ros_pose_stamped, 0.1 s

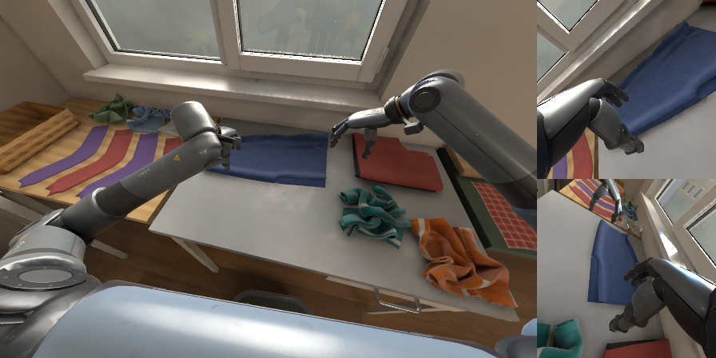R 562 -176 931, -1 0 -100, 48 88 0, 80, tips 16 -1 124, 28 95 125, 6 95 125, -17 95 121. L 526 191 882, 0 -1 -100, -100 2 0, 80, tips 17 2 123, 28 -95 125, 6 -95 124, -17 -95 121. Base. Head 8 52. Camera 123 9 1300, 61 9 -79, 14 -99 0
right_pose: {position: {x: 0.5622, y: -0.1759, z: 0.9312}, orientation: {x: -0.247, y: -0.969, z: 0.000, w: 0.006}}
right_gripper: {position: 0.0798}
right_thumb: {thumb_x: 0.0164, thumb_y: -0.0014, thumb_z: 0.1239}
right_index: {index_x: 0.0280, index_y: 0.0948, index_z: 0.1248}
right_middle: {middle_x: 0.0056, middle_y: 0.0951, middle_z: 0.1245}
right_ring: {ring_x: -0.0169, ring_y: 0.0951, ring_z: 0.1214}
left_pose: {position: {x: 0.5258, y: 0.1914, z: 0.8818}, orientation: {x: 0.702, y: -0.713, z: 0.004, w: 0.002}}
left_gripper: {position: 0.0804}
left_thumb: {thumb_x: 0.0167, thumb_y: 0.0018, thumb_z: 0.1234}
left_index: {index_x: 0.0280, index_y: -0.0951, index_z: 0.1246}
left_middle: {middle_x: 0.0056, middle_y: -0.0950, middle_z: 0.1243}
left_ring: {ring_x: -0.0169, ring_y: -0.0946, ring_z: 0.1211}
base: {forward: 0.0000, left: 0.0000, turn_left: 0.000}
head: {pan: 0.141, tilt: 0.908}

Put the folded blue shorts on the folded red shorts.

right_pose: {position: {x: 0.5634, y: -0.1749, z: 0.9306}, orientation: {x: -0.246, y: -0.969, z: 0.001, w: 0.007}}
right_thumb: {thumb_x: 0.0164, thumb_y: -0.0013, thumb_z: 0.1239}
right_index: {index_x: 0.0284, index_y: 0.0942, index_z: 0.1250}
right_middle: {middle_x: 0.0056, middle_y: 0.0953, middle_z: 0.1246}
right_ring: {ring_x: -0.0165, ring_y: 0.0954, ring_z: 0.1213}
left_pose: {position: {x: 0.5266, y: 0.1934, z: 0.8807}, orientation: {x: 0.705, y: -0.709, z: 0.004, w: 0.002}}
left_gripper: {position: 0.0801}
left_thumb: {thumb_x: 0.0169, thumb_y: 0.0018, thumb_z: 0.1235}
left_index: {index_x: 0.0284, index_y: -0.0957, index_z: 0.1245}
left_middle: {middle_x: 0.0056, middle_y: -0.0951, middle_z: 0.1243}
left_ring: {ring_x: -0.0164, ring_y: -0.0949, ring_z: 0.1211}
base: {forward: 0.0100, left: 0.0003, turn_left: 0.072}
